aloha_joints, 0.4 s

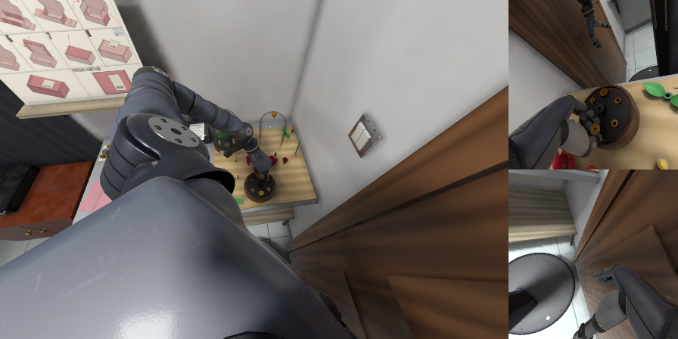R joints -46 6 -9 126 0 -68 3, 153 -164 808, -43 0 -90, 89 15 -43, 96, tips 15 -12 123, 21 106 124, 4 106 125, -13 107 122, -28 104 102. L joints 42 73 -89 98 120 -35 -93, 339 317 853, 0 0 -100, -9 100 0, 14, tips 15 -32 124, 24 -61 125, 6 -59 125, -10 -43 56, -22 -41 51. Torso joints 844. Base. Head 51 60. Camera 92 51 1539, 31 38 -87, 77 -63 0
[0.736, 1.276, -1.559, 1.708, 2.088, -0.619, -1.618, 0.14, 0.015, -0.032, 0.124, 0.024, -0.061, 0.125, 0.006, -0.059, 0.125, -0.010, -0.043, 0.056, -0.022, -0.041, 0.051, -0.795, 0.097, -0.164, 2.197, 0.006, -1.190, 0.052, 1.00, 0.015, -0.012, 0.123, 0.021, 0.106, 0.124, 0.004, 0.106, 0.125, -0.013, 0.107, 0.122, -0.028, 0.104, 0.102, 0.844, 0.000, 0.000, 0.000, 0.885, 1.051]

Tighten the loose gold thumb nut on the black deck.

[0.831, 1.185, -1.590, 1.618, 2.028, -0.909, -1.849, 0.00, 0.015, -0.049, 0.118, 0.022, -0.053, 0.122, 0.006, -0.051, 0.122, -0.011, -0.042, 0.056, -0.021, -0.040, 0.052, -0.800, 0.096, -0.166, 2.203, 0.002, -1.190, 0.053, 1.00, 0.015, -0.012, 0.123, 0.021, 0.106, 0.124, 0.004, 0.106, 0.125, -0.013, 0.107, 0.122, -0.028, 0.104, 0.102, 0.843, 0.000, 0.000, 0.000, 0.883, 1.050]
